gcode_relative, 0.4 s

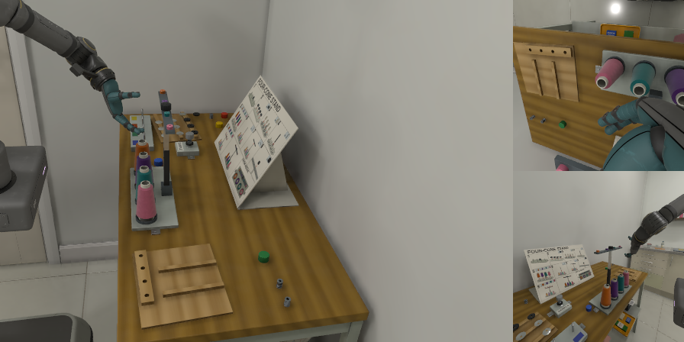R 423 40 296, 74 -67 0, 0 0 -100, 81, tips 13 -10 104, 18 88 104, 4 89 106. Base. Camera 414 -1036 780, 25 82 -51, 97 -24 10

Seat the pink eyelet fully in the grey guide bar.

G91 G1 X-3.8 Y3.7 Z1.9
